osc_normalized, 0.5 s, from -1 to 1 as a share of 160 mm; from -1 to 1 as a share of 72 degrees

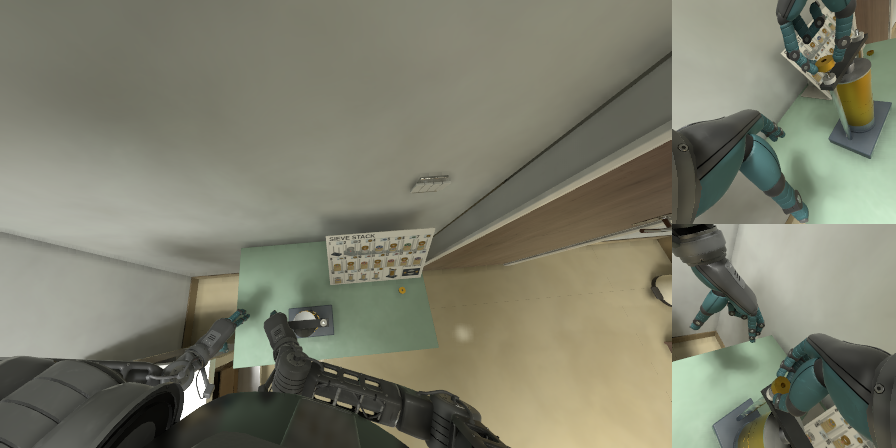R 123 168 1080, -1 2 -100, 67 75 1, 22, tips 14 29 123, 23 66 125, 5 66 125, -10 43 56. L 70 320 1023, 0 0 -100, -99 17 0, 96, tips 15 12 123, 24 -104 125, 6 -106 126, -10 -40 66. Base. Head 14 69. Camera 214 14 1847, 35 9 -93, 25 -97 0

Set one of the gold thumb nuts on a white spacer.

[0.019, 0.005, -0.054, 0.000, 0.000, 0.000, 0.84, 0.000, 0.000, 0.000, 0.000, 0.000, 0.000, 0.000, 0.000, 0.000, 0.000, 0.000, 0.000, 0.000, 0.000, 0.000, 0.000, 0.000, 0.000, -1.00, 0.000, 0.000, 0.000, 0.000, 0.000, 0.000, 0.000, 0.000, 0.000, 0.000, 0.000, 0.000, 0.000, 0.000, 0.000, 0.000, 0.000]
